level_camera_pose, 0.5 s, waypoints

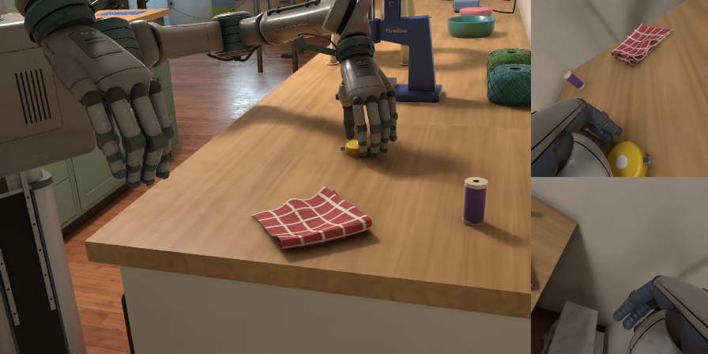R -140 201 558, 0 100 0, 76 0 -65, 46, tips 15 17 122, 21 78 123, 4 78 123, -13 78 120, -27 80 107. L 134 330 958, 0 100 0, -18 0 98, 76, tips 15 -2 122, 21 -92 122, 4 -93 123, -12 -93 119, -28 -93 103. Camera 354, -2 37 93, 100 6 0
R465550389500600500576500435046t500500500i500500500m500500500r500500500l500500500 L533583489500600500482500598076t500500500i500500500m500500500r500500500l500500500

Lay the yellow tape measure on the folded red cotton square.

Ri500501500r500501500 L533584489500600500482500598061t500491500i500514501m500508500r500510500l500507503
